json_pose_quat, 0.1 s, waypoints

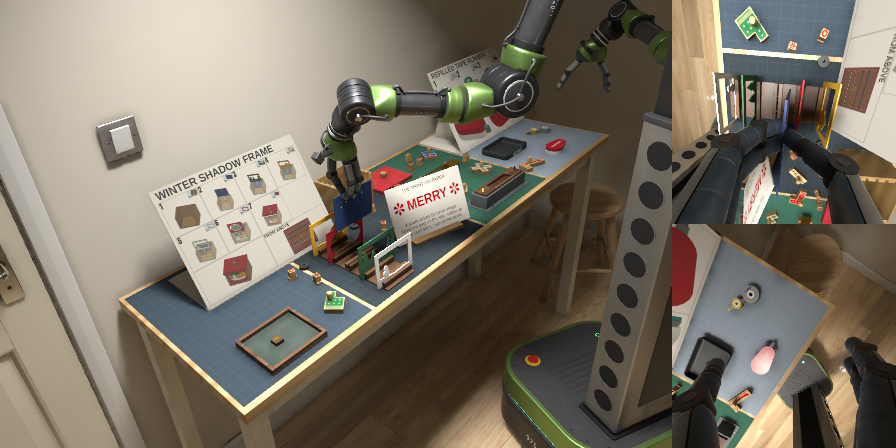R 501 -256 1016, 13 0 -99, -51 -86 -6, 126, tips 0 -75 146, 12 74 147, -12 74 147. L 207 711 1014, -7 -2 -100, 92 39 -7, 0, tips 0 6 144, 12 -8 146, -12 -8 146. Base. Camera -852 1083 1590, 82 -26 -51, -36 -93 -9
{"right": {"position": [0.501, -0.256, 1.016], "rotation": [0.015, -0.962, 0.264, -0.061], "gripper": 0.126, "thumb": [0.000, -0.075, 0.146], "index": [0.012, 0.074, 0.147], "middle": [-0.012, 0.074, 0.147]}, "left": {"position": [0.207, 0.711, 1.014], "rotation": [0.022, -0.550, -0.834, 0.028], "gripper": 0.000, "thumb": [0.000, 0.006, 0.144], "index": [0.012, -0.008, 0.146], "middle": [-0.012, -0.008, 0.146]}, "base": [0.000, 0.000, 0.000]}

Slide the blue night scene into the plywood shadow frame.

{"right": {"rotation": [0.016, -0.962, 0.264, -0.061]}, "left": {"position": [0.271, 0.695, 1.026], "rotation": [0.021, -0.550, -0.834, 0.031], "thumb": [0.000, -0.008, 0.136], "index": [0.012, 0.004, 0.141], "middle": [-0.012, 0.004, 0.141]}}
